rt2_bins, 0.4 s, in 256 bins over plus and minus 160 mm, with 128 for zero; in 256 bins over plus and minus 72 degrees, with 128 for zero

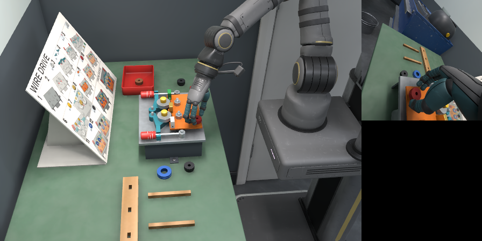R 401 72 932, 1 0 -100, 66 75 0, 30, tips 13 18 104, 20 61 105, 6 61 105. Base. Camera 507 832 1583, -6 -75 -66, -100 8 0

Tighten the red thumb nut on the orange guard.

0 128 129 126 128 128 219 160 128 128 128 128 128 128 128 128 128 128 128 128
